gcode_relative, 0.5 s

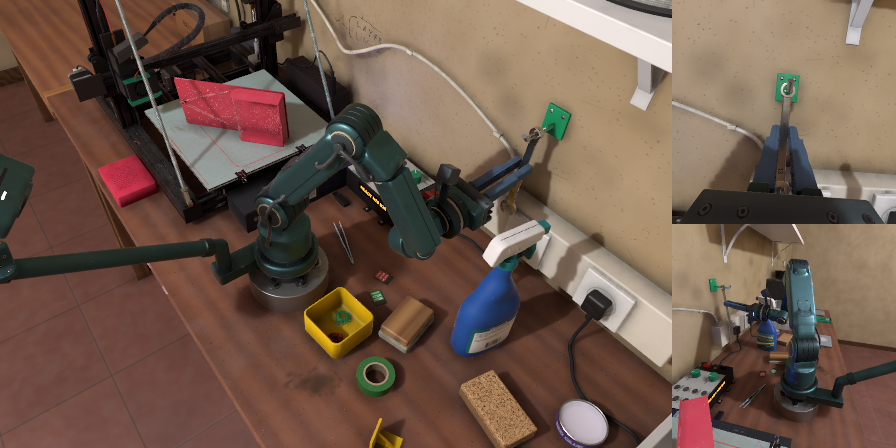R 194 332 249, 1 99 12, 100 -1 0, 12. Camera 570 -304 821, -56 41 -72, 58 81 0

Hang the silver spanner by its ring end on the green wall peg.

G91 G1 X0.2 Y1.5 Z-1.4 A0.0 B0.0 C0.0 S0.0
